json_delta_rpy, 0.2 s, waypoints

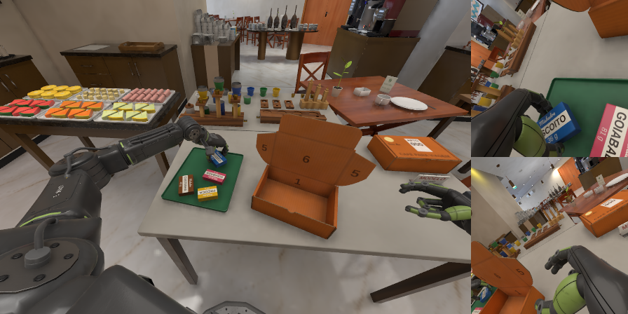R 529 -269 953, 2 95 -31, 100 -2 1, 52, tips 15 13 124, 24 81 125, 6 80 125, -10 40 66, -21 39 59. L 570 345 835, 7 15 -99, -89 46 1, 49, tips 15 -13 124, 24 -77 125, 7 -77 125, -9 -40 58, -21 -40 53. Base. Head 25 42. Camera 98 35 1338, 67 31 -67, 42 -91 0

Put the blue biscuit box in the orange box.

{"right": {"position": {"x": -0.3, "y": -0.3, "z": 0.4}, "rotation": {"roll": -0.2, "pitch": -0.2, "yaw": 0.1}, "grip": 0.54, "thumb": {"thumb_x": 0.1, "thumb_y": 0.7, "thumb_z": -0.1}, "index": {"index_x": 0.0, "index_y": 0.1, "index_z": 0.0}, "middle": {"middle_x": 0.0, "middle_y": 0.1, "middle_z": 0.0}, "ring": {"ring_x": -0.1, "ring_y": 1.0, "ring_z": -1.0}, "little": {"little_x": 0.3, "little_y": -0.1, "little_z": -0.1}}, "left": {"position": {"x": -0.6, "y": -1.8, "z": 44.4}, "rotation": {"roll": 0.1, "pitch": 0.0, "yaw": -0.2}, "grip": 0.36, "thumb": {"thumb_x": 0.5, "thumb_y": -13.2, "thumb_z": -1.7}, "index": {"index_x": -0.7, "index_y": 6.8, "index_z": -0.8}, "middle": {"middle_x": -0.2, "middle_y": 6.8, "middle_z": -1.5}, "ring": {"ring_x": -0.5, "ring_y": -0.8, "ring_z": -1.7}, "little": {"little_x": 0.1, "little_y": -0.8, "little_z": -0.9}}, "base": {"forward": 0.1, "left": 0.1, "turn_left": 0.0}, "head": {"pan": -0.1, "tilt": 0.0}}
